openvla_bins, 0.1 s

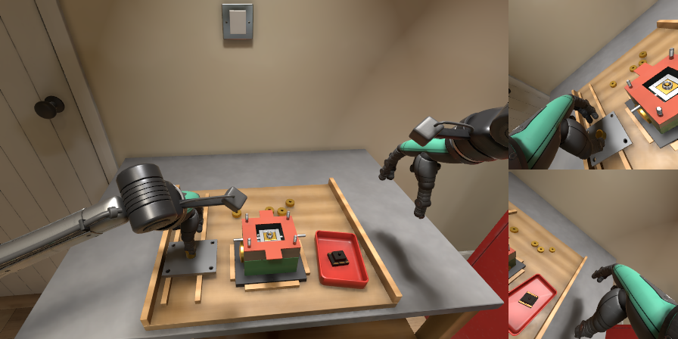R 279 40 471, -1 82 57, -10 -57 82, 91, tips 15 -7 124, 24 100 126, 6 100 125, -10 40 66, -21 39 59. L -119 132 488, 0 82 57, 8 57 -82, 35, tips 15 -22 125, 23 -72 125, 6 -72 125, -10 -40 66, -22 -39 60. Base. Camera 483, 1 -82 -57

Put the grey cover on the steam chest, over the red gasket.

128 128 128 128 128 128 242 128 128 128 128 128 128 128 128 128 128 128 128 128 128 128 126 130 129 127 127 128 93 128 128 128 128 128 128 128 128 128 128 128 128 128 128 128 128 128 128
